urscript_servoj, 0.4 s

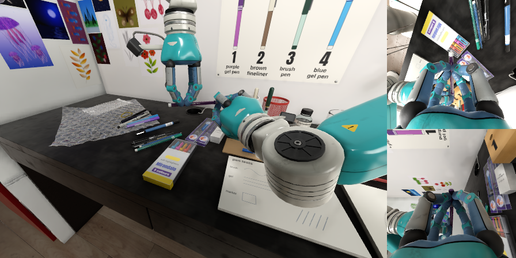R joints 71 30 -101 112 -32 -85 -21, 499 -19 139, 94 34 1, -24 67 -70, 7, tips 0 -10 121, 10 0 124, 0 11 123, -10 0 122. L joints 85 32 -69 85 -87 92 134, 472 72 150, -10 -3 -99, 42 91 -7, 5, tips 0 8 121, 10 0 122, 0 -9 122, -11 0 122. Torso joints 387. Camera 167 11 253, 86 11 -50, 12 -99 0
servoj([1.2420, 0.5233, -1.7672, 1.9492, -0.5664, -1.4845, -0.3715]) # right
rq_move(240) # right
set_thumb([0.000, -0.010, 0.121]) # right
set_index([0.010, 0.000, 0.124]) # right
set_middle([0.000, 0.011, 0.123]) # right
set_ring([-0.010, 0.000, 0.122]) # right
servoj([1.4808, 0.5659, -1.2107, 1.4750, -1.5244, 1.6073, 2.3322]) # left
rq_move(246) # left
set_thumb([0.000, 0.008, 0.121]) # left
set_index([0.010, 0.000, 0.122]) # left
set_middle([0.000, -0.009, 0.122]) # left
set_ring([-0.011, 0.000, 0.122]) # left
set_torso([0.387])

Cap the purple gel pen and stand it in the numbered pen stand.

servoj([1.2418, 0.5281, -1.7689, 1.9492, -0.5656, -1.4847, -0.3713]) # right
rq_move(255) # right
set_thumb([0.000, 0.018, 0.097]) # right
set_index([-0.031, 0.000, 0.079]) # right
set_middle([0.000, -0.029, 0.080]) # right
set_ring([0.028, 0.000, 0.082]) # right
servoj([1.4803, 0.5690, -1.2112, 1.4772, -1.5243, 1.6103, 2.3319]) # left
rq_move(183) # left
set_thumb([0.000, 0.024, 0.123]) # left
set_index([0.024, 0.000, 0.123]) # left
set_middle([0.000, -0.024, 0.123]) # left
set_ring([-0.024, 0.000, 0.123]) # left
